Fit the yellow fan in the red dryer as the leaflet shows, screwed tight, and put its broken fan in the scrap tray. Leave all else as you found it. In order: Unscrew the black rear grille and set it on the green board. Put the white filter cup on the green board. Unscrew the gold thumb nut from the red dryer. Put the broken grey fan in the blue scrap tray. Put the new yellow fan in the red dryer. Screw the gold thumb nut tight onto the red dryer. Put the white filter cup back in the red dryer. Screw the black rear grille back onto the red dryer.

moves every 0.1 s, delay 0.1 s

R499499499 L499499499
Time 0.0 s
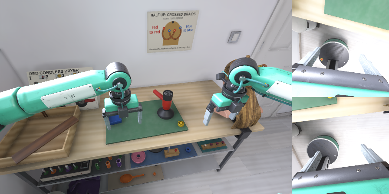C538 R574603342500600500597500525110e650561291 L480605339500600501597500525110e393563306 E486538

E504509
E514527
E522544
E523545
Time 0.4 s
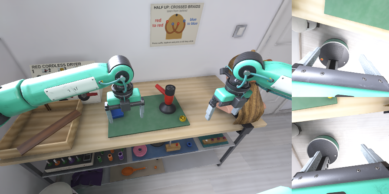C542 R577602341500600500598500522110e652560287 L483604340500600500598500522110e396561310 E487542

hold
hold
hold
hold
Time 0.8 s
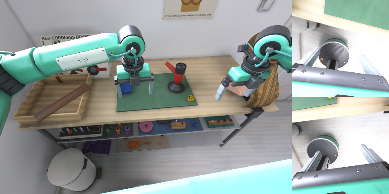C549 R585599337500600500599500515110e656557278 L491601343500600500599500515110e401559318 E491549

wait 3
B502500499
B508500495
B517499487
B528499480
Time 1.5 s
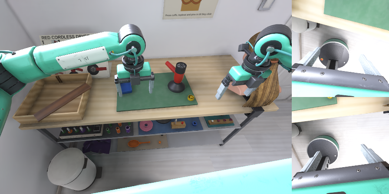C549 R585599337500600501599500515110e656558279 L491601343500600501599500515110e401559320 E491549

B537498474
R499500501 B545497469
B551497464
L500499498 B555497461
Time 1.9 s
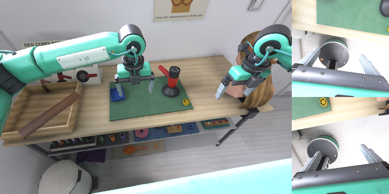C549 R585599337500600500599500515110e656558279 L491601343500600500599500515110e402559319 E491549

B556496460
B556496460
B554497461
B550497465
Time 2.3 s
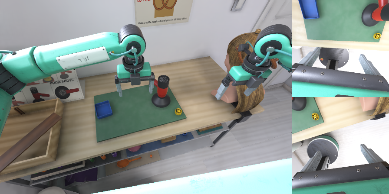C549 R585599337500600500599500515110e656557278 L491601343500600500599500515110e402559318 E491549

B543498470
B535498475
B526499481
B516499489
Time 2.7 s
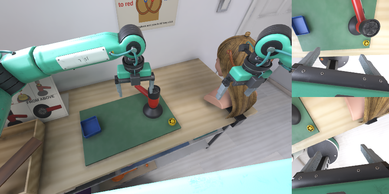C550 R585599336500600500599500515110e656557277 L491601342500600500599500515110e401559317 E491549

hold
hold
hold
hold
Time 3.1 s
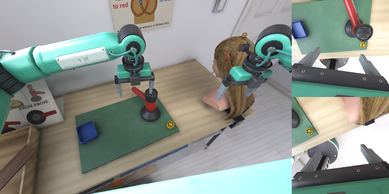C549 R585599336500600500599500515110e656557277 L491601342500600500599500515110e401559318 E491549

hold
R486500504500523500468 L494485501500500500460
R473499507499545500500 L485471501500500500460
R466498509499553499500 L470469507500500500460e478476490
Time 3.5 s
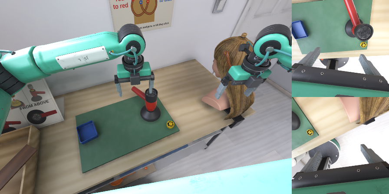C549 R583599337500600500600500502104e655558280 L490599343500600500599500515110e401558318 E491549

R466499509500555499500 L458477512499500500471e470476485
R467500509501555499500 L452488518e468488483
R468500509501555500500 L452500523500498500500e472498484
R468500509500554500500e481500529 L460510527502488501500e480504488
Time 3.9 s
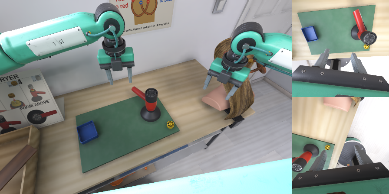C549 R569600342501600500570499429078e647559296 L474590348500600500599500515060e389550312 E491549

R469501509500554500500 L470514528504476501500
R469501509501555500500 L479516526506462503500
R468502509501554500500 L486516523507452505500
R468501509500554500500 L492515521507447507500
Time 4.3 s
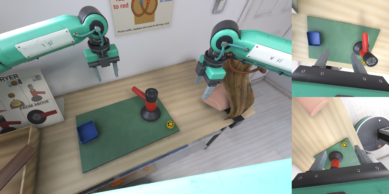C549 R556600346500600500496500400078e639559308 L461595360497600504588500548060e383551309 E491549

R469502509500555500500e474499526 L495516520506447508500
R469503509500555499500e474497525 L498517519504447509500
R468503509501554499500 L501517517503446509500e533501517
R468503509501554500500 L504517515501447509500e537494517
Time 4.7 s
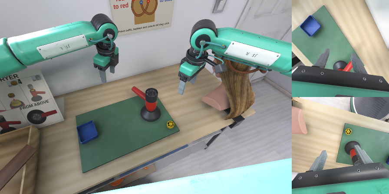C549 R542601351500600499424500435078e628558319 L458602370482598504526501596060e392552314 E491549

R468503508501555500500e472504521 L508516514500446509500e542491517
R469506508500554500500e471507520 L511517512498447509500e545498516
R469507509500555500500 L514516512496447508500e546510514
R469507509501554499500 L516515511495448506500e545519513
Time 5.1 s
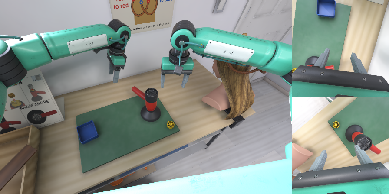C549 R528604355500600499401500511078e616560328 L461611376474595483448501585060e409550321 E491549

R469509508501554499500 L518516509494447505500
R470511508500554500500 L520515508493447504500
R473515507500553500500 L522515508492448502500
R480518505501548500500 L524516507492448500500
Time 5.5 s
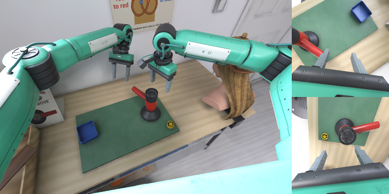C549 R515608359500600499440501580078e604562335 L470617381491590458402500521060e426559324 E491549

R487518502501540500500 L525516507492448499500
R493511500500524500500 L524517505493449497500
R498502499500508500500 L520515502495455497500
L511508499497472497500
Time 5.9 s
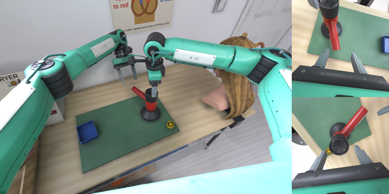C550 R509615361500600499493501600078e598566337 L481625385529584454415500447060e428569324 E491549

L504501498499490498500
L501499499
hold
hold
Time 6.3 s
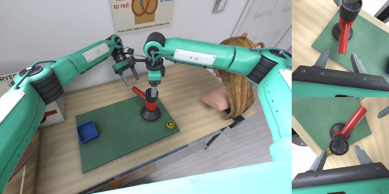C549 R509615361500600500494500600078e598566337 L484627385542582461432500427060e421572322 E491549

R499499499
L499498497
R499498498 L499498496
hold
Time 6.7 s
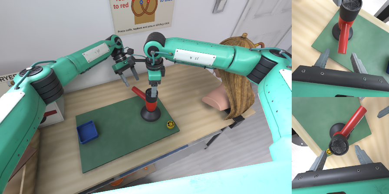C549 R509615361500600500494500600078e598566337 L484627385542582460431500427060e421572322 E491549

hold
hold
R498506497 L502505494
R496513496 L505511488
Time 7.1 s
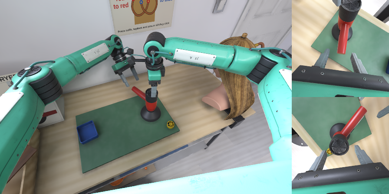C549 R509615361500600500494500600078e598566337 L484627385542582461431500427060e420572322 E491549

R497518496 L508518485
R499519498 L511521485
R500516499 L511522486
R500512499 L510520487
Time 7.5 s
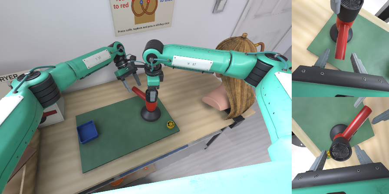C549 R508622360500600500494500600078e598570337 L487635380542582460431500427060e417576321 E491549

R499506498 L508515490
L505511493
L502504496
R500499499
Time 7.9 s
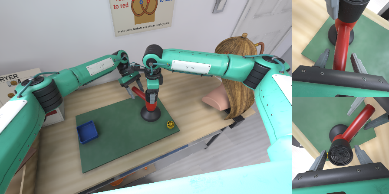C549 R508626360500600500494500600078e597571336 L491642376542582460431500427060e417580320 E491549

L500499499
L500499499500500501460
L500499499500500501460
L500499499500500500460
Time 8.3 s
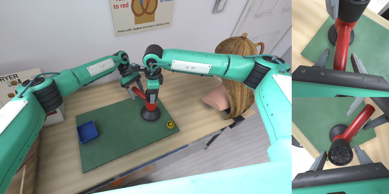C549 R508626360500600500494500600078e598571336 L491643376541582460431500427060e418580320 E491549

L499499498500500500461
hold
hold
hold
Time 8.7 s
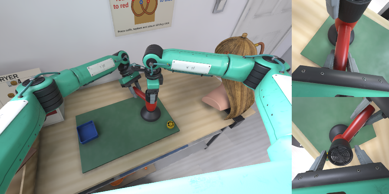C549 R508626360500600500494500600078e598571336 L491643376541582461431499427031e418580320 E491549

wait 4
R500499499501500500472
hold
R500499499500500500500
hold
R499499498500496500500
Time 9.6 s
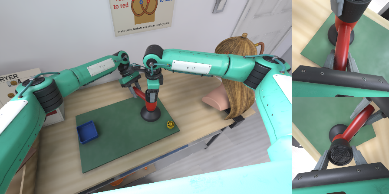C549 R508626360500600500494500600060e598571336 L491643376541582461432499427031e418580320 E491549

R499499499500476500500
R499499499500453500500e498492502
R499499498500442500500
R499499498500441500500
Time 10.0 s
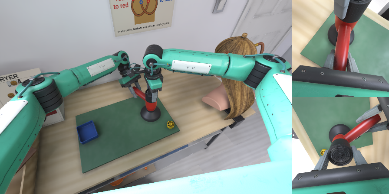C549 R508626360500600500460500591060e598570336 L491642376541582461432499427031e417580320 E491549

R500499498500441500500
R500499498500441500500
R500499498500440500500
R500499498499440500500
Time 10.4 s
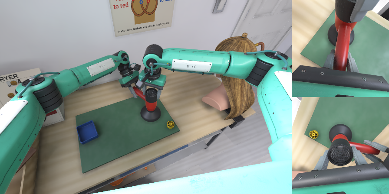C549 R508625360500600501404500527060e598568337 L491642376541582461431500427031e417580320 E491549

R500499498499441500500
R500499498499441500500e499495501
R500499498499441500500
R500499498499441500500
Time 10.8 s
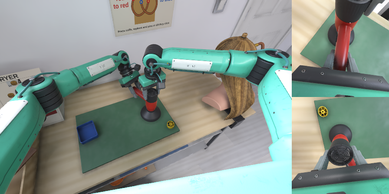C549 R508625360500600501418501442060e598566337 L491642376541582461432499427031e417580320 E491549

R500499498499440500500
R500499498499441500500
R500499498499441500500
R500499499499441500500e499494501
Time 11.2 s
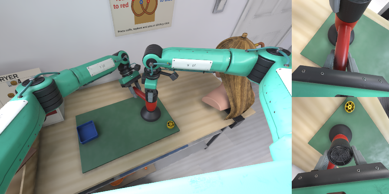C549 R508625360500600501494501400060e598565337 L491642376541582461432499427031e417580320 E491549

R500499499499441500500
R500499499499441500500
R500499499499441500500 L500499499
R500499499499440500500
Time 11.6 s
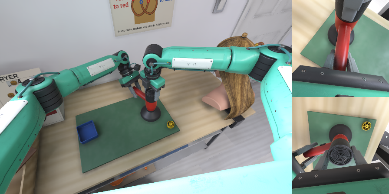C549 R508625360500600501573501432060e598563337 L491642376541582461432499427031e418580320 E491549

R500499499499441500500
R500499499500441500500
R500499499500441500500e498496501
R500499499500441500500
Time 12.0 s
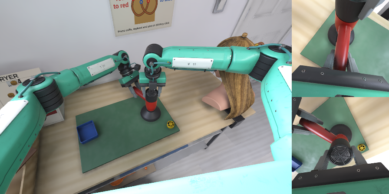C549 R508625360500600500599500514060e598562337 L491642376541582460431499427031e418580320 E491549

R500499499500441500500
R500499499500448500510
R500499499500489500500
R500499499500531500500
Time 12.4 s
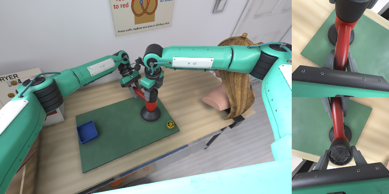C549 R508625360500600500555500583066e598561337 L491642376541582460431499427031e418580320 E491549

R499499499500551499500
R499499499500555499500e498499501
R499499499500554500500
R500499498500554500500
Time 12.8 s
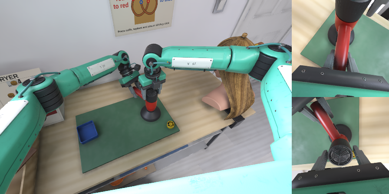C549 R508625360500600500593499536070e597561337 L491642376541582460431499427031e418580320 E491549

R500499498500555500500
R500499499500556500500
R500499499500555500500
R500499499500555500500
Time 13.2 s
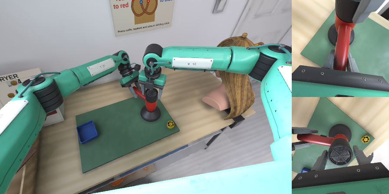C549 R508625360500600500590500456070e598563337 L491642376541582460431499427031e418580320 E491549

R500499499500555499500
R500499499500554499500e497501501
R499499499501555500500
R499499499501555500500
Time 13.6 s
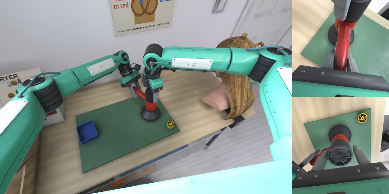C549 R508625360500600500529499404070e598564337 L491642376541582460431499427031e418580320 E491549

R500499499500555500500
R500499499500555500500
R500499499500555499500e497501501
R499499499500554499500
